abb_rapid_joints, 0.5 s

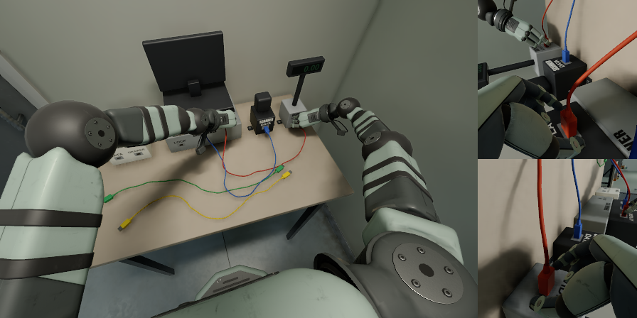R joints 76 45 37 26 -44 -53 -120, 617 -430 45, 66 -1 -75, -3 100 -3, 26, tips 13 12 105, 12 66 105, 6 37 62, -8 33 55. L joints 113 -14 25 72 -9 4 -92, 623 -121 134, 70 0 -72, 7 100 6, 26, tips 13 -13 104, 13 -66 105, 5 -37 62, -8 -34 55. Torso joints 764. Base. Head -17 56. Camera 124 -24 665, 53 -16 -83, -29 -96 0
T_ROB_R: MoveAbsJ [75.6,45.1,36.8,26.3,-44.3,-52.7,-119.6], vmax, fine, tool0;
T_ROB_R: g_MoveTo 26.3;
T_ROB_R: Set_thumb [12.7,12.5,104.5];
T_ROB_R: Set_index [12.4,66.1,105.4];
T_ROB_R: Set_middle [5.6,36.6,61.6];
T_ROB_R: Set_ring [-8.3,33.5,55.0];
T_ROB_L: MoveAbsJ [113.2,-14.4,25.3,71.6,-8.7,4.1,-92.2], vmax, fine, tool0;
T_ROB_L: g_MoveTo 25.9;
T_ROB_L: Set_thumb [12.9,-12.8,104.1];
T_ROB_L: Set_index [13.0,-66.1,105.3];
T_ROB_L: Set_middle [5.0,-36.5,61.5];
T_ROB_L: Set_ring [-8.2,-33.9,54.6];
Set_torso [763.8];
Set_base [0.0,0.0,0.0];
Set_head [-17.1,56.1];

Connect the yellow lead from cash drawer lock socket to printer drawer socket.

T_ROB_R: MoveAbsJ [87.6,44.9,9.6,37.2,-58.9,-36.3,-108.3], vmax, fine, tool0;
T_ROB_R: g_MoveTo 26.1;
T_ROB_R: Set_thumb [12.5,12.6,104.5];
T_ROB_R: Set_index [12.4,66.4,105.4];
T_ROB_R: Set_middle [5.6,36.6,61.8];
T_ROB_R: Set_ring [-8.3,33.5,55.2];
T_ROB_L: MoveAbsJ [121.6,-11.3,28.5,84.9,-5.9,9.3,-90.8], vmax, fine, tool0;
T_ROB_L: g_MoveTo 26.6;
T_ROB_L: Set_thumb [13.0,-12.6,104.1];
T_ROB_L: Set_index [13.0,-65.9,105.4];
T_ROB_L: Set_middle [4.7,-36.6,61.7];
T_ROB_L: Set_ring [-8.2,-34.1,55.6];
Set_base [0.2,0.0,0.0];
